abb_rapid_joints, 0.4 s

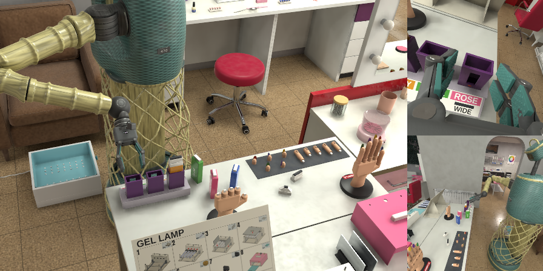R joints 90 74 62 140 6 72 99, 624 -329 144, 84 -13 -53, -15 -99 1, 63. Torso joints 759. Camera 1764 -726 1258, -66 40 -63, 49 87 5
MoveAbsJ [89.7,73.7,61.7,140.3,6.1,71.7,99.4], vmax, fine, tool0;
g_MoveTo 63.5;
Set_torso [758.8];

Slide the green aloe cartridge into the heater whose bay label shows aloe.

MoveAbsJ [104.6,74.2,64.1,134.6,45.6,57.5,67.1], vmax, fine, tool0;
g_MoveTo 66.5;
